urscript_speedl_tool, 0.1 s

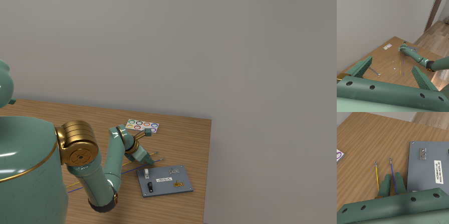R -10 1285 1573, 54 77 32, 53 -2 -85, 15. L -462 844 1362, 67 50 55, 48 28 -83, 110. Base. Camera 1306, 3 56 83, 100 -5 0

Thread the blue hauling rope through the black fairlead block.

speedl(in_tool([-0.008, 0.001, 0.004, 0.00, 0.00, 0.00]), a=5) # right
rq_move(221) # right
speedl(in_tool([0.000, 0.000, 0.000, 0.00, 0.00, 0.00]), a=5) # left
rq_move(0) # left
set_base([0.000, 0.000, 0.00])
